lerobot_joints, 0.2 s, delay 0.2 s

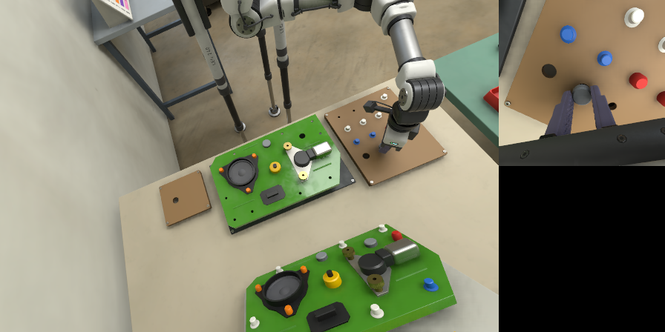R joints -67 95 93 90 84 86 113, 759 205 27, 0 -1 -100, -69 73 -1, 25. Torso joints 628. Base. Camera 964 -179 705, -44 -2 -90, 37 91 -20
{"j1.pos": -66.7, "j2.pos": 95.2, "j3.pos": 93.4, "j4.pos": 90.2, "j5.pos": 84.4, "j6.pos": 86.3, "j7.pos": 113.5, "grip.pos": 23, "t1.pos": 627.8, "forward.pos": 0.0, "left.pos": 0.0, "turn_left.pos": 0.0}

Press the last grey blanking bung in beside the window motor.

{"j1.pos": -69.0, "j2.pos": 99.5, "j3.pos": 88.9, "j4.pos": 101.6, "j5.pos": 80.1, "j6.pos": 88.9, "j7.pos": 103.9, "grip.pos": 0, "t1.pos": 627.8, "forward.pos": 0.0, "left.pos": 0.0, "turn_left.pos": 0.0}
